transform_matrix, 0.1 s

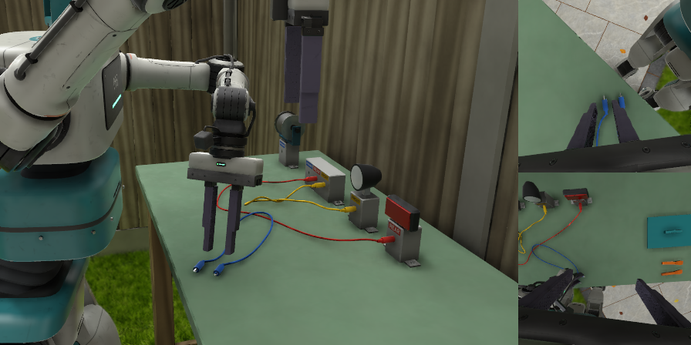R 437 -145 1181, 0 0 -100, 0 -100 0, 128. L 318 -34 895, -10 -22 -97, -91 41 0, 31. Base. Camera 288 -947 1350, 11 94 -32, 99 -11 1
right matrix: 1.000 -0.001 0.001 0.437 -0.001 -1.000 0.002 -0.145 0.001 -0.002 -1.000 1.181; gripper: 0.128
left matrix: -0.401 -0.911 -0.101 0.318 -0.883 0.413 -0.221 -0.034 0.243 0.001 -0.970 0.895; gripper: 0.031
base: 0.000 0.000 0.000

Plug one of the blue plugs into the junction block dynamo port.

right matrix: 1.000 -0.001 0.001 0.437 -0.001 -1.000 0.001 -0.144 0.001 -0.001 -1.000 1.181
left matrix: -0.397 -0.912 -0.099 0.319 -0.885 0.409 -0.223 -0.033 0.244 0.000 -0.970 0.873
